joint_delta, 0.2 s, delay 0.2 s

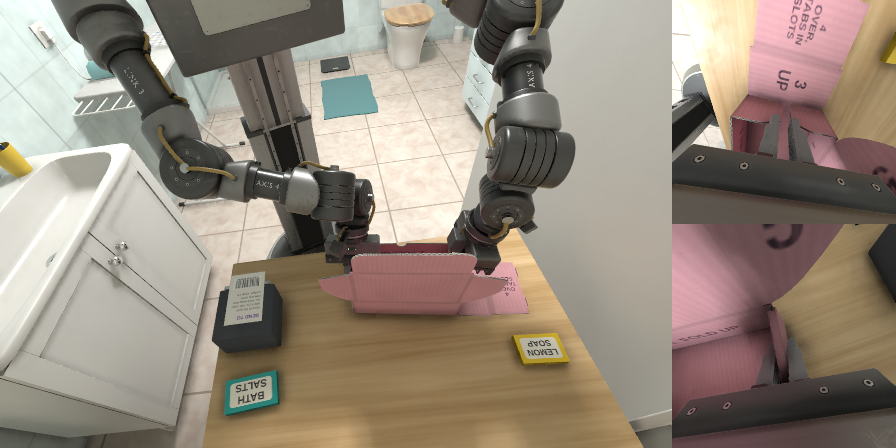R joints 46 -5 -79 61 -65 -74 -18, 515 -1 31, 46 -22 -86, -45 -90 0, 11. L joints 71 18 -100 53 -65 5 10, 583 201 70, -7 -16 -98, 90 -43 0, 14. Torso joints 869. Base. Camera 835 -94 645, -63 15 -76, 36 92 -12

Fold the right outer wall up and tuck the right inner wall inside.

R508501446480566534473497 L495488492472504510488501 T499 B500500500
